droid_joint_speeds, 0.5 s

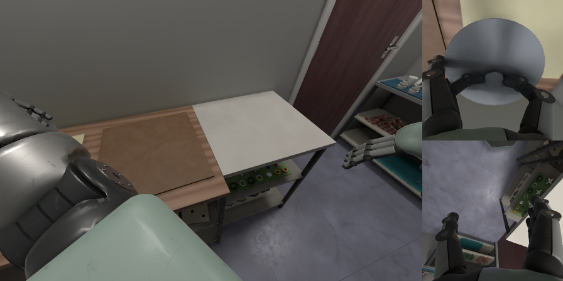R joints 135 19 -124 94 -71 41 69, 544 -128 232, 0 0 -100, 0 100 0, 126, tips 0 -75 145, 23 74 147, 0 74 147, -23 74 147. L joints 18 123 -85 51 -53 62 13, 11 869 185, 1 1 -100, -86 51 0, 26, tips 0 25 127, 23 -87 141, 0 -19 128, -23 -86 141. Torso joints 651. Base. Head 40 45. Camera 115 52 560, 54 45 -71, 64 -77 0

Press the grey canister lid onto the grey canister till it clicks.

[0.00, 0.02, -0.01, 0.01, 0.01, -0.01, -0.01, 0.00, 0.000, 0.000, 0.000, 0.000, 0.000, 0.000, 0.000, 0.000, 0.000, 0.000, 0.000, 0.000, -0.06, 0.06, 0.03, 0.01, -0.02, 0.06, -0.02, 0.92, 0.000, 0.000, 0.000, 0.000, 0.000, 0.000, 0.000, 0.000, 0.000, 0.000, 0.000, 0.000, 0.002, 0.000, 0.000, 0.002, 0.00, 0.00]
